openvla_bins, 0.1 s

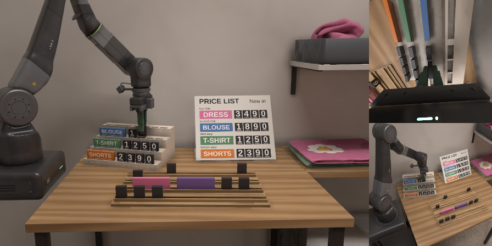R -158 18 1388, 1 98 21, 29 -20 94, 11. Base. Camera 1225, -1 -98 -20

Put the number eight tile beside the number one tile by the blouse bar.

126 129 128 128 128 128 0 128 128 128
